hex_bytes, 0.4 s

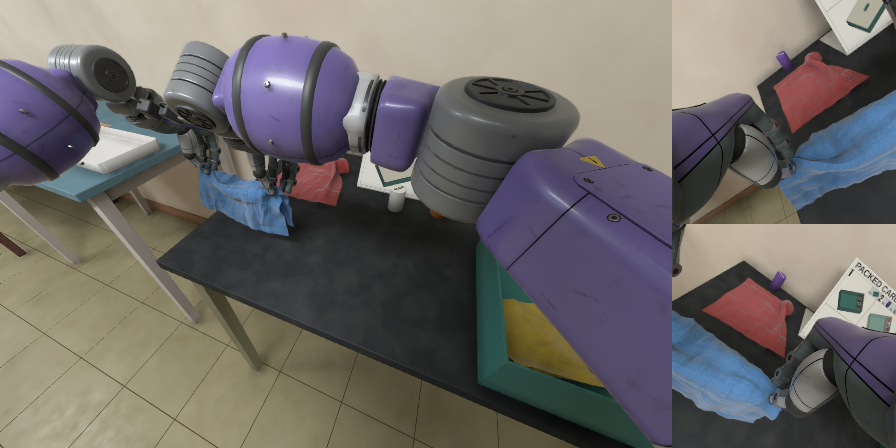R -118 268 408, 0 100 0, 40 0 92, 0, tips 16 32 124, 23 45 124, 4 46 125, -12 47 122. L -279 268 478, 0 100 0, -40 0 -92, 0, tips 16 -40 123, 21 -55 125, 4 -55 124, -12 -51 122. Base. Head 0 42. Camera 441, 0 67 74, 100 0 0

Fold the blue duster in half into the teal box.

800800800800800800FFF800800800800800800800800800800800800800800800800800800FFF800800800800800800800800800800800800800800800800800
